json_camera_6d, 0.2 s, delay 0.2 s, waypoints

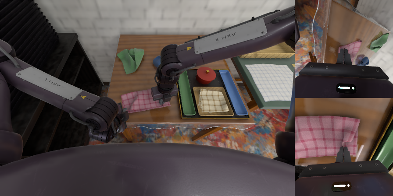R 75 19 605, 0 50 87, 96 -23 14, 2. L -111 63 570, 13 -18 98, -21 -97 -15, 2. Base. Head 0 60. Camera 1248, 0 -50 -87
{"right": {"position": [0.075, 0.019, 0.605], "rotation": [-0.269, -0.836, 0.478, 0.963, -0.231, 0.137], "gripper": 0.002}, "left": {"position": [-0.111, 0.063, 0.570], "rotation": [-0.969, 0.183, 0.164, -0.207, -0.967, -0.149], "gripper": 0.002}, "base": [0.000, 0.000, 0.000], "head": [0.000, 1.046]}

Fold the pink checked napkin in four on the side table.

{"right": {"position": [0.080, 0.019, 0.605], "rotation": [-0.270, -0.839, 0.472, 0.963, -0.235, 0.134], "gripper": 0.016}, "left": {"position": [-0.111, 0.062, 0.571], "rotation": [-0.970, 0.186, 0.159, -0.208, -0.968, -0.137], "gripper": 0.003}, "base": [0.000, 0.001, 0.000], "head": [0.010, 1.044]}
